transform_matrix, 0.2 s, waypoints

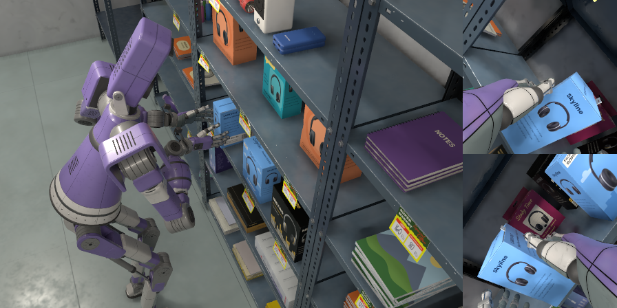R 416 163 128, 50 85 -15, 82 -52 -23, 33, tips 68 88 87, 32 131 108, 5 140 114, -21 132 110. L 432 192 124, 67 -72 -19, -69 -70 20, 33, tips 69 -88 86, 32 -131 108, 6 -140 114, -21 -132 110. Base. Camera -59 -1254 1467, 27 65 -71, 92 -38 0
right matrix: 0.277 0.821 0.500 0.416 0.005 -0.521 0.853 0.163 0.961 -0.234 -0.149 0.128; gripper: 0.033; thumb: 0.068 0.088 0.087; index: 0.032 0.131 0.108; middle: 0.005 0.140 0.114; ring: -0.021 0.132 0.110
left matrix: 0.278 -0.691 0.667 0.432 -0.001 -0.695 -0.719 0.192 0.961 0.199 -0.194 0.124; gripper: 0.033; thumb: 0.069 -0.088 0.086; index: 0.032 -0.131 0.108; middle: 0.006 -0.140 0.114; ring: -0.021 -0.132 0.110
base: 0.000 0.000 0.000

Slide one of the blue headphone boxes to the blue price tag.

right matrix: 0.281 0.796 0.536 0.403 0.001 -0.558 0.830 0.126 0.960 -0.232 -0.157 0.128; thumb: 0.069 0.087 0.087; index: 0.033 0.130 0.108
left matrix: 0.277 -0.697 0.661 0.425 -0.003 -0.689 -0.725 0.198 0.961 0.199 -0.193 0.120; index: 0.032 -0.131 0.109; middle: 0.006 -0.140 0.115
